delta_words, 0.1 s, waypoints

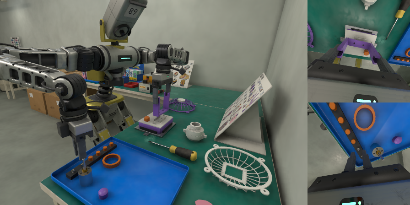R -214 311 405, 0 100 0, 71 0 -70, 20. L 45 222 705, 0 100 0, -54 0 -84, 104. Base. Camera 375, 1 33 94, 100 -3 0

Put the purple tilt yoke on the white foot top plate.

R right 0 L left 3 down 6 near 4 ccw 2 close 10 B500500500
